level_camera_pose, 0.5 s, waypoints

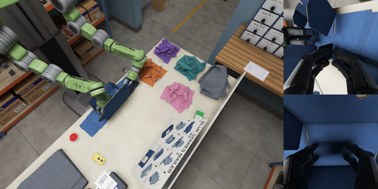R -255 989 408, 2 100 -1, 60 0 80, 66, tips 18 -43 146, 18 40 146, -18 43 146, -18 -42 147. L -126 974 526, -39 65 -65, 34 76 56, 4, tips 18 11 147, 18 -10 147, -18 -11 147, -18 11 147. Base. Camera 1806, -2 89 45, 100 2 0
R436747352502600499560500580066t500500500i500500500m500500500r500500500 L468743382461565435534576556004t500500500i500500500m500500500r500500500 B500500500

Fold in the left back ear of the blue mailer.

R435751352501600501560499580081t501499500i500515501r500487501 L460745368479586453534551579006i500499500
